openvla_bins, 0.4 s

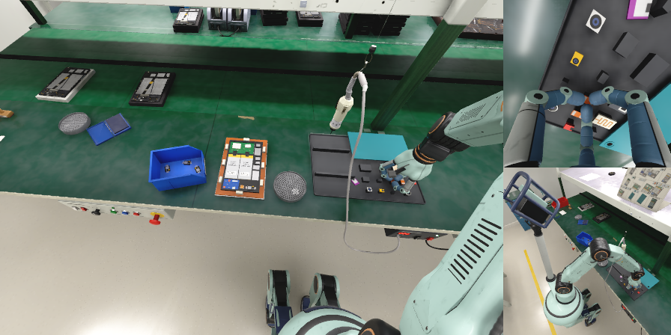R 478 47 702, 0 52 85, 9 -85 52, 9, tips 0 -13 132, 11 6 132, -11 6 132. Base. Head 5 58. Camera 636, 0 -53 -85

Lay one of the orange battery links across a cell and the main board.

128 122 119 128 128 128 9 128 128 128 128 128 128 127 129 129 128 128 128 128 128
